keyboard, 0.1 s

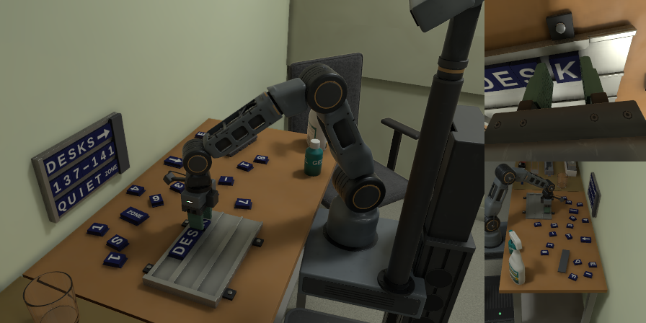R -112 655 849, 0 100 0, 37 0 93, 38. Base. Camera 690, 0 49 87, 100 0 0

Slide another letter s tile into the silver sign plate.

> a10 r5 s4 e1 j1 z7
